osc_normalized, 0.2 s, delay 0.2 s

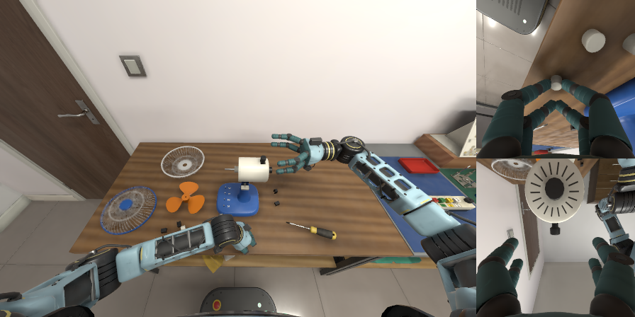R 497 -130 317, 1 100 -7, -100 1 0, 109, tips 19 -63 131, 19 62 131, -19 62 131, -19 -62 131. L 325 -34 24, 18 -32 -93, 87 49 0, 11, tips 19 15 130, 19 -13 130, -19 -5 130, -19 6 130. Base. Head 0 47. Camera 133 -1 681, 68 0 -73, 0 -100 0

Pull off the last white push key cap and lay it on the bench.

[0.000, 0.000, 0.000, 0.000, 0.000, 0.000, -0.94, 0.000, 0.000, 0.000, 0.000, 0.000, 0.000, 0.000, 0.000, 0.000, 0.000, 0.000, 0.000, -0.001, 0.002, 0.014, 0.000, 0.000, 0.000, 0.83, 0.000, 0.059, 0.019, 0.000, -0.088, 0.036, 0.000, -0.079, 0.036, 0.000, 0.077, 0.032, 0.000, 0.000, 0.000, 0.000, 0.000]
